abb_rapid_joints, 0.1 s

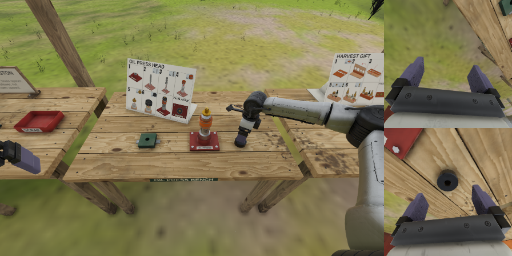R joints 97 80 -110 96 -90 76 -6, 447 -542 867, 0 0 -100, 37 -93 0, 94. L joints 115 35 -98 91 -70 91 52, 552 160 1127, 7 -8 -99, -7 -99 8, 94. Torso joints 258. Base. Head -38 47. Camera 223 -49 1407, 54 -42 -73, -62 -79 0
T_ROB_R: MoveAbsJ [97.1,80.0,-110.5,96.0,-90.2,76.5,-6.1], vmax, fine, tool0;
T_ROB_R: g_MoveTo 94.0;
T_ROB_L: MoveAbsJ [115.2,35.1,-97.5,91.1,-70.2,90.6,52.2], vmax, fine, tool0;
T_ROB_L: g_MoveTo 94.0;
Set_torso [257.8];
Set_base [0.0,0.0,0.0];
Set_head [-38.2,46.7];

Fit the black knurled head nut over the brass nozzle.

T_ROB_R: MoveAbsJ [96.9,80.1,-110.5,96.0,-90.3,76.2,-6.0], vmax, fine, tool0;
Set_base [-0.1,-0.1,0.0];
